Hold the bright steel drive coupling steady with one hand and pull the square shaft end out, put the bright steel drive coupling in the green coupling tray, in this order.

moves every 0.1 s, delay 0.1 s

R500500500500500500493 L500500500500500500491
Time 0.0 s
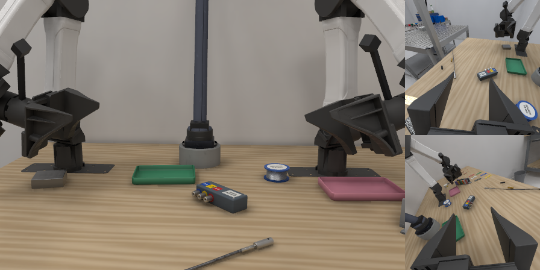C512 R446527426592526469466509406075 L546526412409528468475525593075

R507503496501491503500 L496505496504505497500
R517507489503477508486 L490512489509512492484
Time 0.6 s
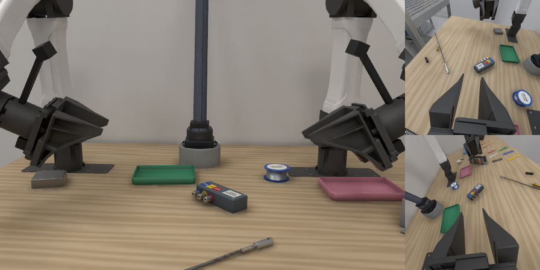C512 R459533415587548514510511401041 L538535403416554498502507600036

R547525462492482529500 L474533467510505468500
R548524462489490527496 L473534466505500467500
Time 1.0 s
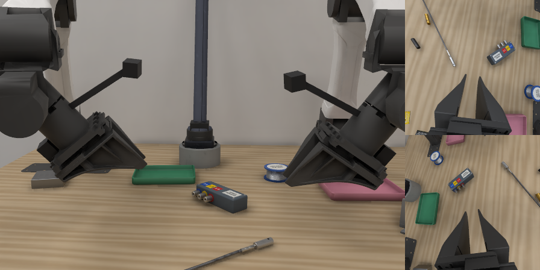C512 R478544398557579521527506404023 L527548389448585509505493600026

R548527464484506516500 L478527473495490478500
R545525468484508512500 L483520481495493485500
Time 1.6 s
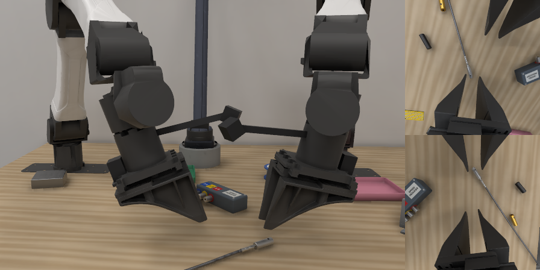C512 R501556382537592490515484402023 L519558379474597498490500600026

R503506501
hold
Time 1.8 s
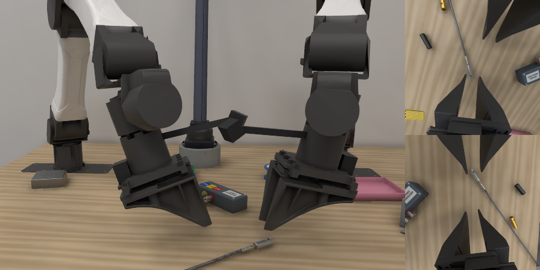C512 R502557382537592488514482403023 L519559379474597498490500599026

hold
R506501505500499501500 L501499498
R512500510500497501500 L504498498500498500500
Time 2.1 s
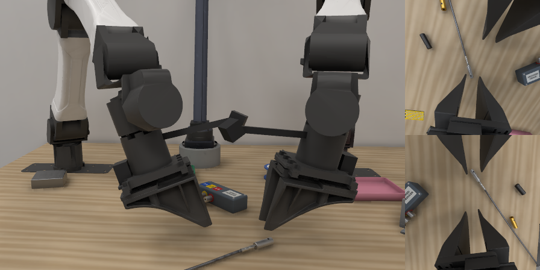C512 R502557382537592488514482403023 L519558379474597498490500600026

R516500514499496501500 L508499498500498500500
R517501514499496500500 L511500498499497500500
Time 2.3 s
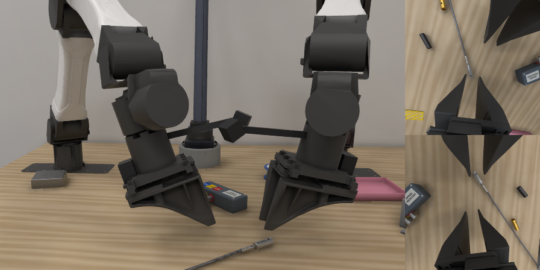C512 R504557384536593489516482403023 L519558379474597498489499599026

R515502512499496500500 L511501499499497500500
R510503508 L507500500
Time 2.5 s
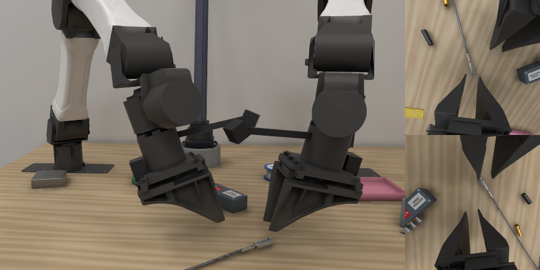C512 R508557387537592490519482403023 L521559378474597497487500599026

R506503504 L504500499
R503503502500499500500
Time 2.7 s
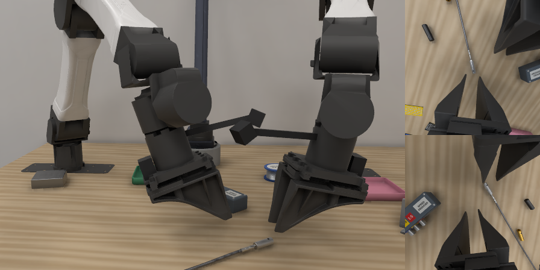C512 R510558389537592490521481404023 L523559378474597497486500599026

hold
R502503501 L501499500
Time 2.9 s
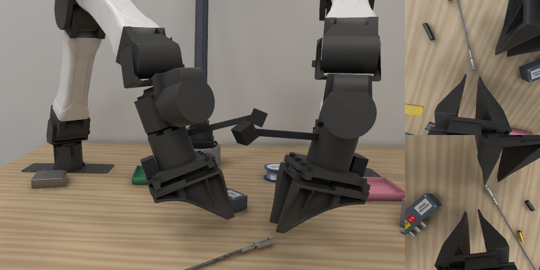C512 R510558389537592490521481404023 L523559378474597497486500599026

hold
hold
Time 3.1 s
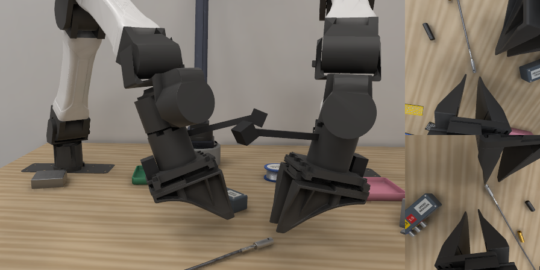C512 R510558389537592490521481404023 L523559378474597497486500599026

L494499499
L487501498499501500500
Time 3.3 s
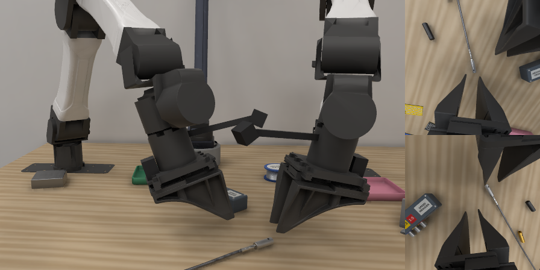C512 R510558389537592490521481404023 L523559378474597497486499599026

L485507496499502500500
L485514495500503500500
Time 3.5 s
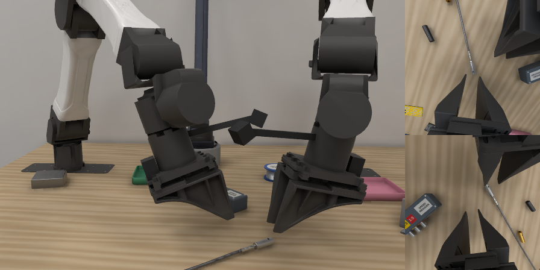C512 R510558389537592490521481404023 L521559378474597497486500599026

L490518497
L495518498500502499500
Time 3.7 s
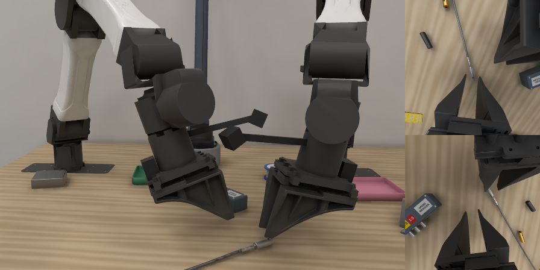C512 R510558389537592490521481404023 L518562378474597497488500599026

L498514499
L499511500
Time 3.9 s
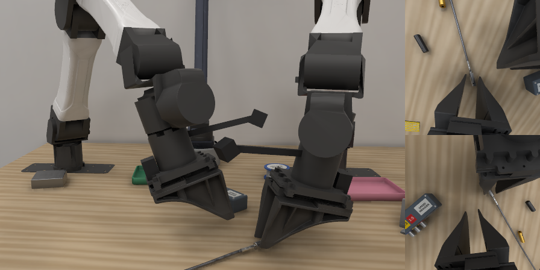C512 R510558389537592490521481404023 L517565377474597498490500599026

L499509501
L499509501500501500474
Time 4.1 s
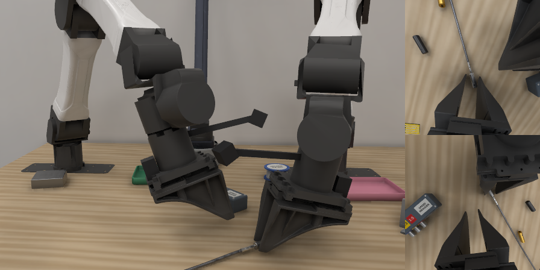C512 R510558389537592490521481404023 L517566377474597497490500599026

hold
hold
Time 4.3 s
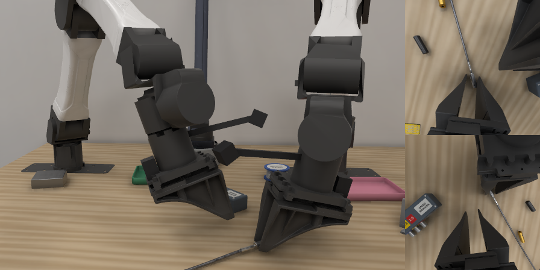C512 R510558389537592490521481404023 L517566376474596496490501600013

hold
hold
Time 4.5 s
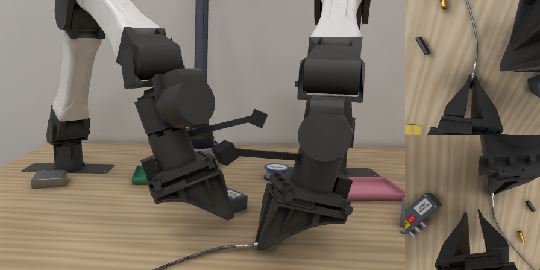C512 R510558389537592490521481404023 L516566376473596496490501600009

hold
hold
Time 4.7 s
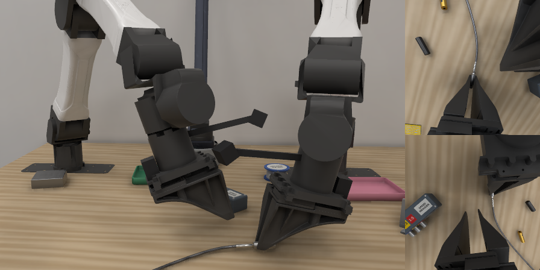C512 R510558389537592490521481404023 L516566376473596496490501599009

R502502499 L501508503503500499500
R503502492500501500500 L501502501507499499500
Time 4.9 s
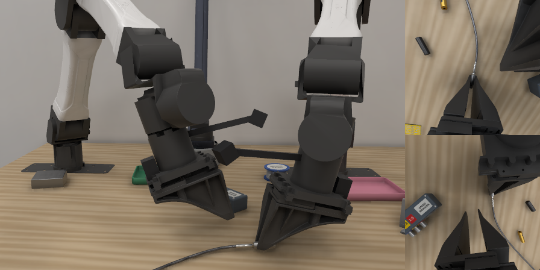C512 R510558389537592490521481404023 L517566376473596496490501599009

R506502484500502500500 L500495498512498500500
R508503475500503500500 L501490493513497501500
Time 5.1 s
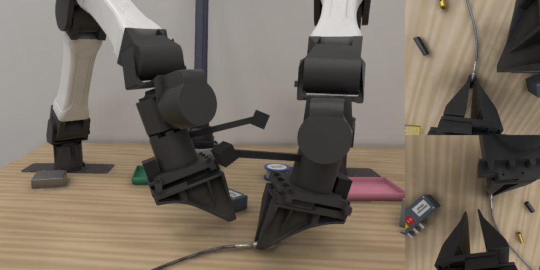C512 R511558387537592490520481404023 L517565376474597501489496599009

R507504468501505500500 L502487489512497502500
R505506467501505501500 L501490491507497501500
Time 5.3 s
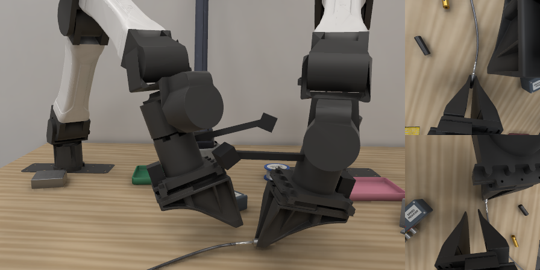C512 R513558382537592489518481404023 L517564375473596509487487598009

R504509471501504501500 L499494494504498501500
R504510480
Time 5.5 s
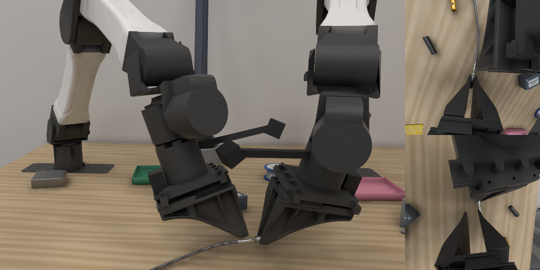C512 R514559376537592488516481403023 L518562373473596512485483597009

R502513486 L497497502
R499512493
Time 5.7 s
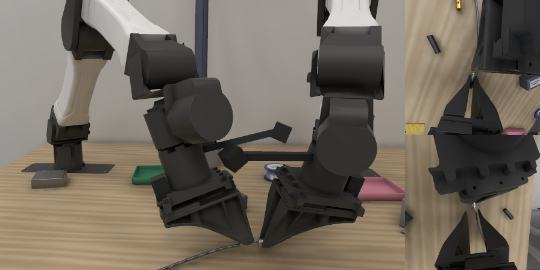C512 R515560372537592488515481403023 L518562372473595513484482597009

hold
hold
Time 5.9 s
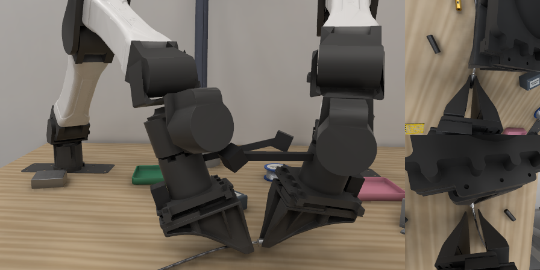C512 R515562372536592489515482403023 L518562372473595513485482597009

hold
hold
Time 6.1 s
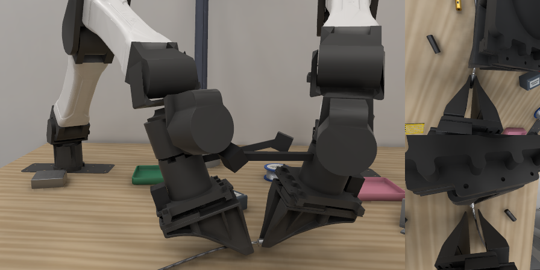C512 R515562372536592489515482403023 L518562372473595513485482597009

hold
hold
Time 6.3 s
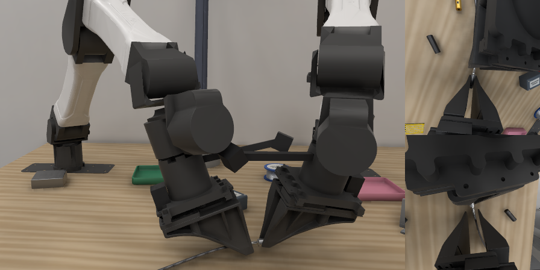C512 R515562372536592489515482403023 L518562372473595513485482597009

hold
hold
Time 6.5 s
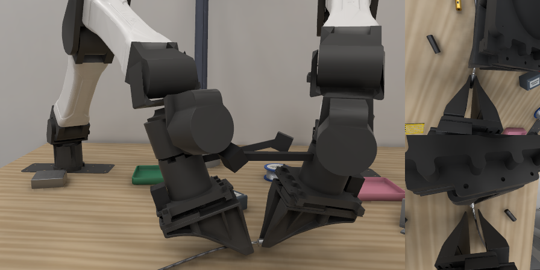C512 R515562372536592489515482403023 L518562372473595513485482597009

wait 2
R498501497500500500500
hold
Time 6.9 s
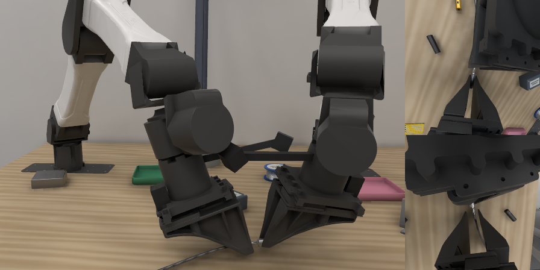C512 R515562372536592489515482403023 L518562372473595513485482597009

R498500497501500500500
R499500498501499500483
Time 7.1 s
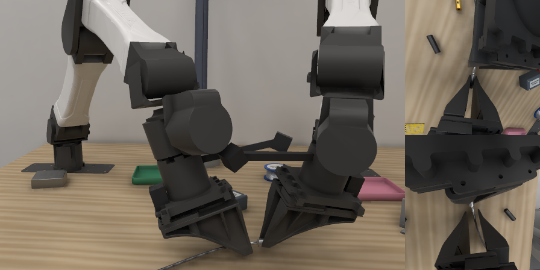C512 R515562372536592489515482403023 L518562372473595513485482597009

R499501499
hold
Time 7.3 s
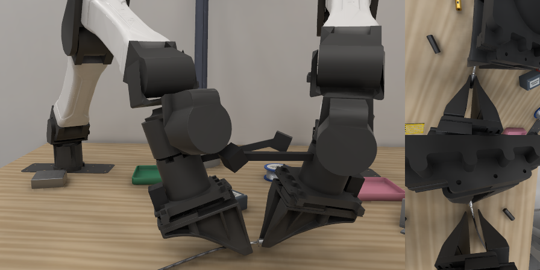C512 R515562371537592489515483403019 L518562372473595513485482597009

R499503500501500501497
R499503500
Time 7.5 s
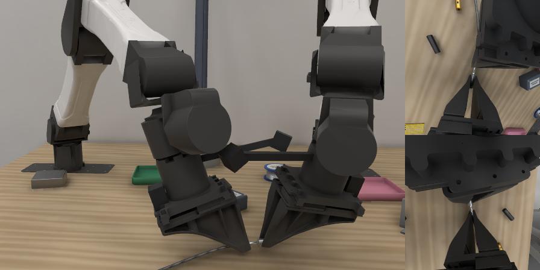C512 R515562371537592489516482403004 L518562372473595513485482597009

hold
R496502498500501501508 L499497502501501501500
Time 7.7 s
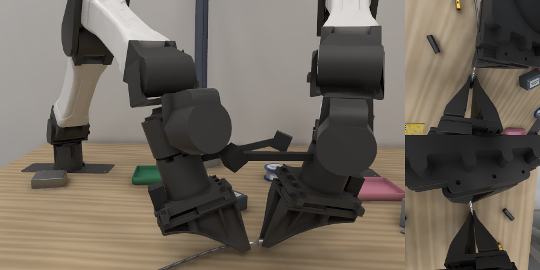C512 R515562371536593490516483403004 L518562372473595513485482597009

R493502498500502502500 L502499501501500499500
R489503497 L503499501
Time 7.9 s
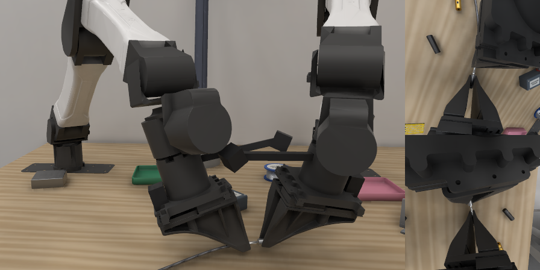C512 R515562371536593489516483403004 L518562372473595513484482597009

R485504496500503503500 L505500502501500498500
R480506495501504505500 L506500502
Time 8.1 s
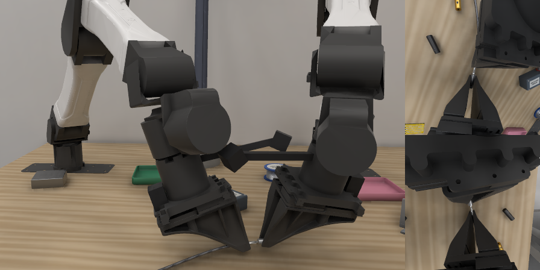C512 R514562371537592489516482403004 L518562372473595513484482597009

R476507494 L508501503501499497500
R472507493501505506500 L509501504502499497500
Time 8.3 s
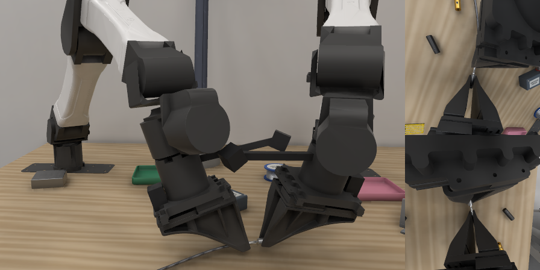C512 R514562371537592489515482403004 L518562372473595513484482597009

R469508493502505507500 L511502505
R470509493502505507500 L512502505502499496500
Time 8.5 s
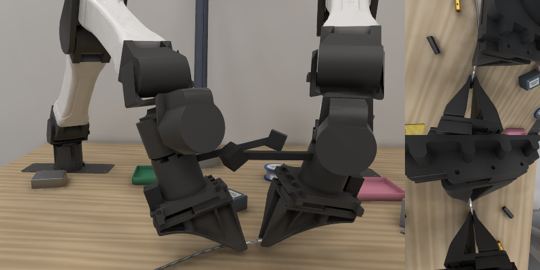C512 R512562371537592489515482403004 L518562372472595513484482597009

R473509493501505507500
hold
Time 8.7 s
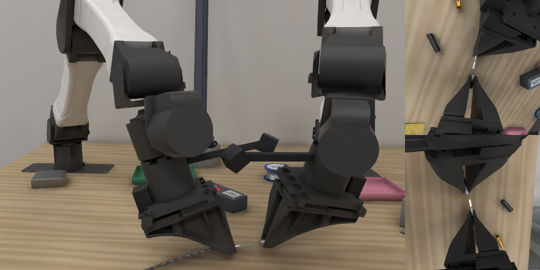C512 R508563369534593489513484402004 L519563372474596513484483597009

hold
hold
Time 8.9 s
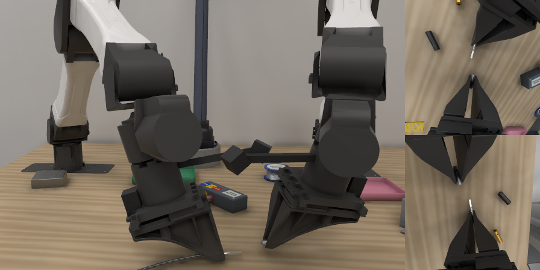C512 R506564368533594488511483402004 L519563372475596513484482597009

hold
hold
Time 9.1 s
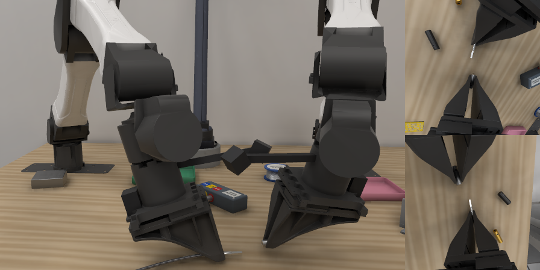C512 R506564368533594488511484402004 L520563373475596514484482597009

hold
hold
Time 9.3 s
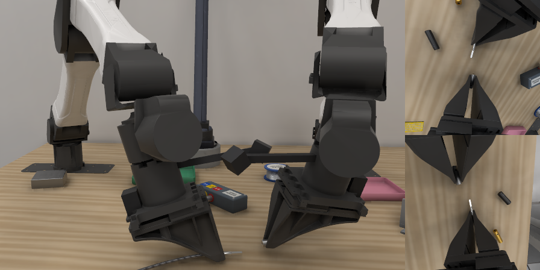C512 R506564368533594488511484402004 L520563373475596514484482597009

hold
hold
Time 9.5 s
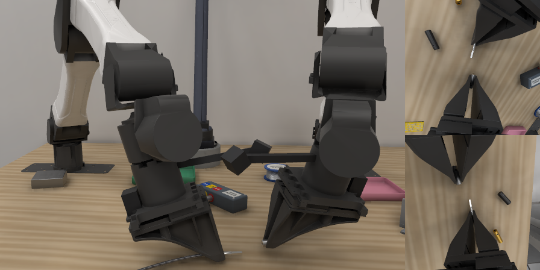C512 R506564368533594488511484402004 L520563373475596514484482597009

hold
hold
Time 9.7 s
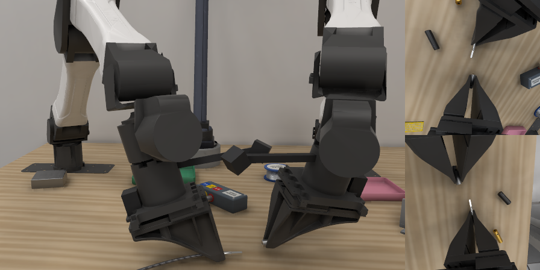C512 R506564368533594488511484402004 L520563373475596514484482597009

hold
hold
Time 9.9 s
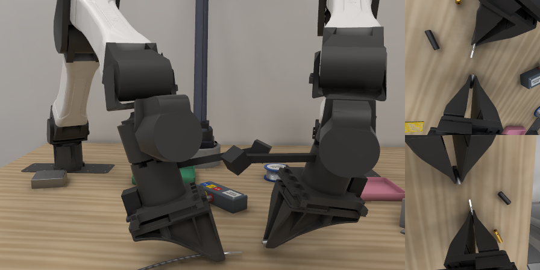C512 R506564368533594488511484402004 L520563373475596514484482597009

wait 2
R497500505500500501500
R498500506500500500518
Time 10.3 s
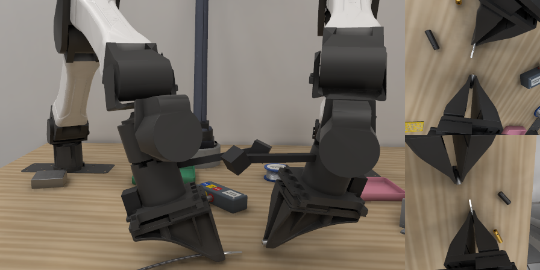C512 R506564368533594488511484402004 L520563373475596514484482597009

R498501504
hold
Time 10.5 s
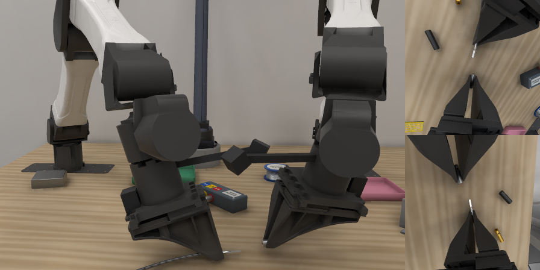C512 R506564369533594488511483402006 L520563373475596514484482597009

hold
R496497502
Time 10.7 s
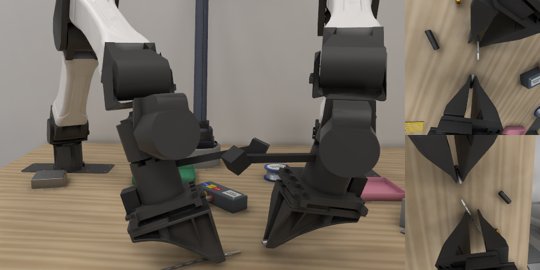C512 R506564369534593487511483402022 L520563373475596514484482597009

R489474496499501501500
R481449487498502500540 L505497503
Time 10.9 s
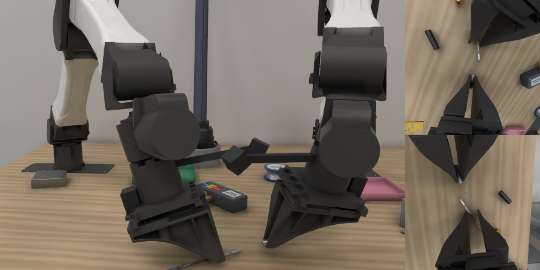C512 R506563369533593488511483402022 L520563373475596514484482597009

R463439471496505500540 L506489506500500498500
R448449462496509500540 L505481510497501499500
